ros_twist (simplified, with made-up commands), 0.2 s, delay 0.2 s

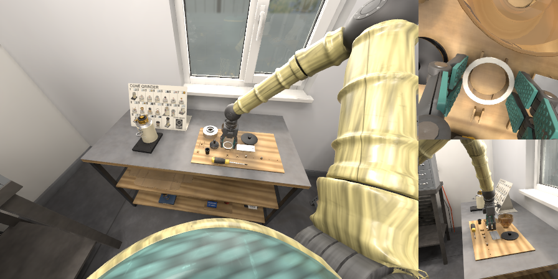R 676 -289 40, 1 1 -100, -39 -92 -1, 62. Camera 130 -22 666, 69 -18 -70, -26 -97 0

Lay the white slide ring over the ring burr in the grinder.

twist: {linear: {x: 0.005, y: 0.002, z: 0.016}, angular: {x: 0.00, y: 0.00, z: 0.00}}
gripper: {position: 0.058}
